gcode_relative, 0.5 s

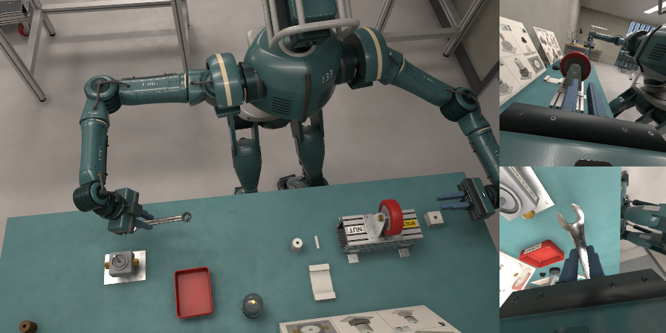R 331 -499 140, 9 45 -89, -96 27 5, 18. L 490 307 177, -12 -99 3, -99 12 -2, 17. Base. Camera 778 -345 1204, -45 14 -88, 25 97 2

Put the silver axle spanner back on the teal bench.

T1 G91 G1 X-36.9 Y-115.1 Z-21.7 A-12.9 B0.6 C0.0 S0.0
